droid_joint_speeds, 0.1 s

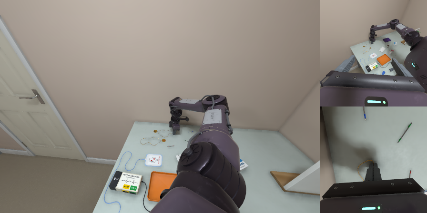R joints 39 90 -66 67 -65 10 -147, 317 -668 12, 0 0 -100, -59 80 0, 1. L joints 109 42 -69 92 -63 55 -106, 449 1 525, -20 -85 -49, -98 22 1, 110. Torso joints 721. Base. Camera 100 -80 654, 43 -73 -53, -86 -51 0

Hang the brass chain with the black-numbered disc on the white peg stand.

[0.02, 0.09, 0.03, 0.12, -0.03, -0.03, 0.05, 1.00, 0.00, 0.01, 0.00, 0.01, 0.00, 0.00, 0.00, 0.00, 0.000, 0.000, 0.000, 0.00]
